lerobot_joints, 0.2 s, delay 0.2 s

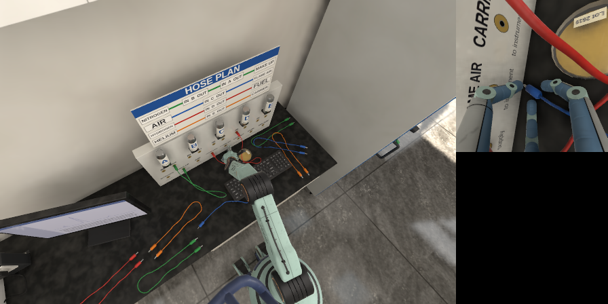R joints 10 51 90 44 -15 150, 673 -181 22, 62 -32 -71, -64 32 -70, 35, tips 0 -26 147, 22 13 146, -22 12 146. Torso joints 268. Base. Camera 168 169 1216, 39 -26 -89, -54 -84 1
{"j1.pos": 10.3, "j2.pos": 50.5, "j3.pos": 89.5, "j4.pos": 44.3, "j5.pos": -15.4, "j6.pos": 149.7, "grip.pos": 25, "thumb_x.pos": 0.0, "thumb_y.pos": -25.8, "thumb_z.pos": 146.7, "index_x.pos": 22.5, "index_y.pos": 12.8, "index_z.pos": 146.2, "middle_x.pos": -22.2, "middle_y.pos": 12.3, "middle_z.pos": 146.4, "t1.pos": 268.0, "forward.pos": 0.0, "left.pos": 0.0, "turn_left.pos": 0.0}

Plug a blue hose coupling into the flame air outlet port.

{"j1.pos": 10.2, "j2.pos": 51.2, "j3.pos": 89.3, "j4.pos": 42.5, "j5.pos": -16.2, "j6.pos": 151.5, "grip.pos": 16, "thumb_x.pos": 0.0, "thumb_y.pos": -17.3, "thumb_z.pos": 146.7, "index_x.pos": 16.3, "index_y.pos": 9.3, "index_z.pos": 146.3, "middle_x.pos": -15.9, "middle_y.pos": 8.8, "middle_z.pos": 146.5, "t1.pos": 267.9, "forward.pos": 0.1, "left.pos": 0.0, "turn_left.pos": 0.0}
